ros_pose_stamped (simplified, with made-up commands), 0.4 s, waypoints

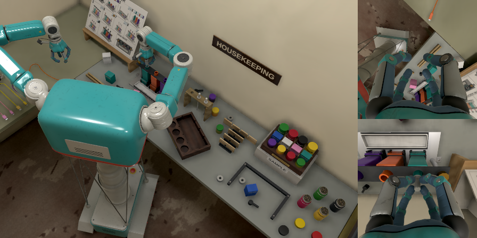R 532 -90 167, 2 -1 -100, 97 26 1, 16, tips 0 -15 123, 14 0 122, 0 15 123, -15 0 123. L 369 321 270, -1 -1 -100, 60 80 -1, 35, tips 0 24 123, 24 0 123, 0 -24 123, -24 0 123. Base. Camera -728 -468 1545, 55 8 -83, 19 -98 4
right_pose: {position: {x: 0.5322, y: -0.0898, z: 0.1670}, orientation: {x: 0.610, y: 0.793, z: 0.000, w: 0.011}}
right_gripper: {position: 0.0158}
right_thumb: {thumb_x: 0.0000, thumb_y: -0.0145, thumb_z: 0.1226}
right_index: {index_x: 0.0143, index_y: 0.0000, index_z: 0.1225}
right_middle: {middle_x: 0.0000, middle_y: 0.0147, middle_z: 0.1229}
right_ring: {ring_x: -0.0148, ring_y: 0.0000, ring_z: 0.1228}
left_pose: {position: {x: 0.3694, y: 0.3210, z: 0.2704}, orientation: {x: -0.317, y: -0.948, z: 0.007, w: 0.002}}
left_gripper: {position: 0.0352}
left_thumb: {thumb_x: 0.0000, thumb_y: 0.0243, thumb_z: 0.1232}
left_index: {index_x: 0.0241, index_y: 0.0000, index_z: 0.1232}
left_middle: {middle_x: 0.0000, middle_y: -0.0243, middle_z: 0.1233}
left_ring: {ring_x: -0.0239, ring_y: 0.0000, ring_z: 0.1228}
base: {forward: 0.0000, left: 0.0000, turn_left: 0.000}

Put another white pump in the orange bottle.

right_pose: {position: {x: 0.5315, y: -0.0914, z: 0.1968}, orientation: {x: 0.610, y: 0.793, z: 0.001, w: 0.011}}
right_gripper: {position: 0.0176}
right_thumb: {thumb_x: 0.0000, thumb_y: -0.0151, thumb_z: 0.1227}
right_index: {index_x: 0.0153, index_y: 0.0000, index_z: 0.1226}
right_middle: {middle_x: 0.0000, middle_y: 0.0148, middle_z: 0.1230}
right_ring: {ring_x: -0.0158, ring_y: 0.0000, ring_z: 0.1229}
left_gripper: {position: 0.0348}
left_thumb: {thumb_x: 0.0000, thumb_y: 0.0244, thumb_z: 0.1232}
left_index: {index_x: 0.0242, index_y: 0.0000, index_z: 0.1232}
left_middle: {middle_x: 0.0000, middle_y: -0.0244, middle_z: 0.1232}
left_ring: {ring_x: -0.0240, ring_y: 0.0000, ring_z: 0.1228}
base: {forward: -0.0002, left: 0.0000, turn_left: 0.000}
